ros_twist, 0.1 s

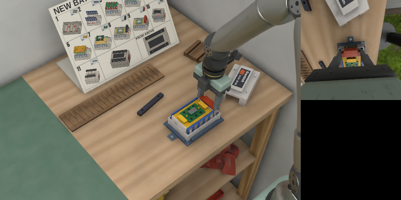R 462 -109 67, 0 1 -100, -100 -1 0, 59. Base. Camera -104 582 1065, 51 -41 -75, -63 -78 0

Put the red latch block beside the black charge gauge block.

twist: {linear: {x: 0.000, y: 0.000, z: 0.000}, angular: {x: 0.00, y: 0.00, z: 0.00}}
gripper: {position: 0.074}
cmd_vel: {linear: {x: 0.000, y: 0.000}, angular: {z: 0.00}}
